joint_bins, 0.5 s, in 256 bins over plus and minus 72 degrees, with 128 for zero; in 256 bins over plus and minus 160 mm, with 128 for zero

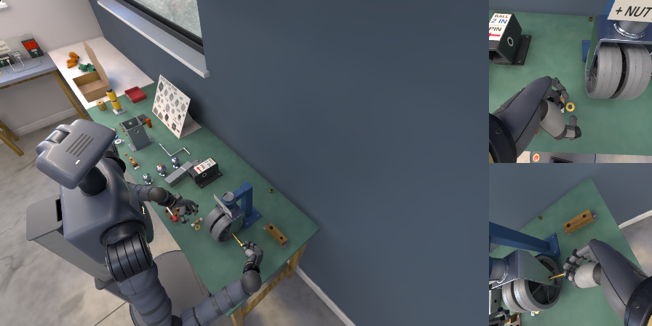R joints -6 28 10 106 72 -76 43, 435 -229 133, -13 90 -41, 84 -12 -53, 0, tips 15 43 123, 23 55 125, 6 55 124, -10 41 63, -22 40 57. L joints -13 23 -48 138 -11 -85 97, 282 25 108, 0 -60 -80, -81 -47 35, 24, tips 16 -20 106, 16 -74 107, 6 -43 74, -10 -40 66, -21 -39 60. Torso joints 798. Base. Camera 235 -603 1178, 32 57 -76, 86 -50 -2

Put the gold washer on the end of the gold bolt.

142 125 124 85 150 112 131 6 128 123 130 128 127 128 128 129 129 128 128 131 128 128 131 148 125 106 118 114 110 97 65 128 128 128 128 128 128 128 128 128 128 128 128 128 128 128 128 128 128 128
